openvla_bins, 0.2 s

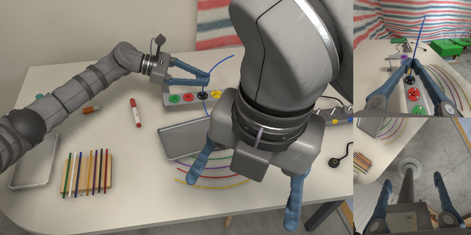R 87 104 368, 2 67 74, 88 34 -32, 124. L 86 -115 815, 97 24 7, -16 80 -58, 1. Camera 1510, -2 -67 -74

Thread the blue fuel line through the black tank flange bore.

128 128 128 128 128 128 255 127 131 132 123 143 139 0
